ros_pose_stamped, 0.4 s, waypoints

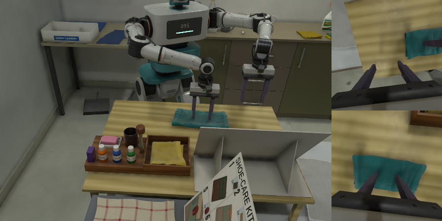R 514 -83 29, 0 -1 -100, -51 -86 0, 64. L 579 143 108, 0 0 -100, -49 -87 0, 80. Base. Camera 1443 -703 809, -75 35 -56, 41 91 2
right_pose: {position: {x: 0.5137, y: -0.0825, z: 0.0292}, orientation: {x: 0.964, y: -0.265, z: 0.002, w: 0.002}}
right_gripper: {position: 0.0642}
left_pose: {position: {x: 0.5794, y: 0.1428, z: 0.1081}, orientation: {x: 0.968, y: -0.251, z: -0.001, w: 0.000}}
left_gripper: {position: 0.0804}
base: {forward: 0.0000, left: 0.0000, turn_left: 0.000}

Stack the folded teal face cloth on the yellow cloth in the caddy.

right_pose: {position: {x: 0.5134, y: -0.0823, z: 0.0158}, orientation: {x: 0.964, y: -0.265, z: 0.003, w: 0.002}}
left_pose: {position: {x: 0.5795, y: 0.1428, z: 0.1081}, orientation: {x: 0.968, y: -0.251, z: -0.001, w: 0.000}}
